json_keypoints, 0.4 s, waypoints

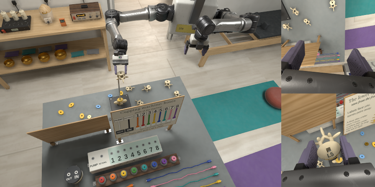R 600 -480 421, 85 11 -52, 12 -99 -1, 49. L 515 -56 560, 0 0 -100, 0 100 0, 94. Base. Camera 1289 -362 1258, -54 1 -84, -6 100 5
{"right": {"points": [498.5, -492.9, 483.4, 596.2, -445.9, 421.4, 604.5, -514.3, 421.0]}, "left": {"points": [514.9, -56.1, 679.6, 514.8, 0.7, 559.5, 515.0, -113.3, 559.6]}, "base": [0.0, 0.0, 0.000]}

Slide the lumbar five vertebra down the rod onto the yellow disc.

{"right": {"points": [497.3, -510.1, 480.1, 596.7, -470.9, 418.2, 602.3, -529.0, 417.8]}, "left": {"points": [514.8, -56.2, 679.8, 514.8, 0.7, 559.8, 514.9, -113.3, 559.9]}, "base": [0.1, 0.0, 0.000]}
